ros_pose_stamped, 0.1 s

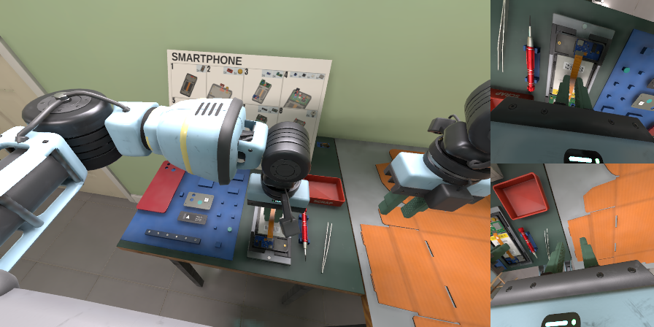R 436 -242 118, 0 0 -100, -1 -100 0, 30. L 432 -19 28, -1 0 -100, 2 100 0, 11. Base. Head 9 49. Camera 222 12 442, 65 10 -75, 15 -99 0
right_pose: {position: {x: 0.4357, y: -0.2421, z: 0.1178}, orientation: {x: -1.000, y: 0.007, z: -0.002, w: 0.001}}
right_gripper: {position: 0.0299}
left_pose: {position: {x: 0.4317, y: -0.0192, z: 0.0281}, orientation: {x: -0.009, y: -1.000, z: 0.002, w: 0.003}}
left_gripper: {position: 0.0113}
base: {forward: 0.0000, left: 0.0000, turn_left: 0.000}
head: {pan: 0.152, tilt: 0.849}

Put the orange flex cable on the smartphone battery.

right_pose: {position: {x: 0.4357, y: -0.2423, z: 0.1179}, orientation: {x: -1.000, y: 0.007, z: -0.002, w: 0.001}}
left_pose: {position: {x: 0.4317, y: -0.0190, z: 0.0278}, orientation: {x: -0.009, y: -1.000, z: 0.002, w: 0.003}}
left_gripper: {position: 0.0263}
base: {forward: -0.0001, left: 0.0000, turn_left: 0.000}
